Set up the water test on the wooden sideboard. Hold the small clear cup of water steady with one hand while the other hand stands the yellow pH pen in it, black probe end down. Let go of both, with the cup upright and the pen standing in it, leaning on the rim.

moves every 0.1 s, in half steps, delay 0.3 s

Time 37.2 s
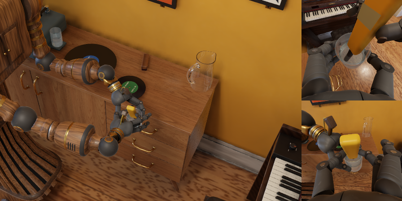C551 R496836505534526590593502464028t500477644i523578645m500523646r477577645e394812477 L499853514555553436422506438064t500543645i523464646m500462646r477463647e392842588

hold
hold
hold
hold
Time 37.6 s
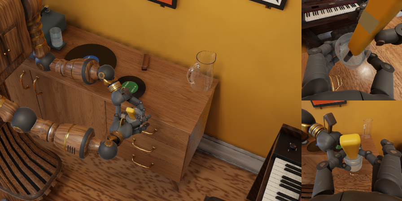C551 R496837505535524591593502464028t500477644i523578645m500523646r477577645e394812476 L499853514555553436422506438064t500543645i523464646m500462646r477463647e392842588

R498496500
R498496502
R498498502
hold
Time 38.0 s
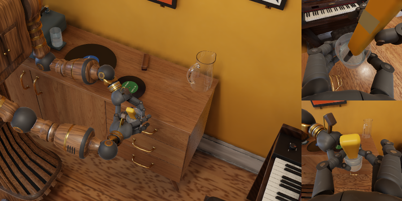C551 R496837505535524591593502464028t500477644i523578645m500523646r477577645e394812477 L499853514555553436422506438064t500543645i523464646m500462646r477463647e392842588

hold
R498498498t500509497m500484495
Rt500501500m500499500
R498498498t500499500m500501500
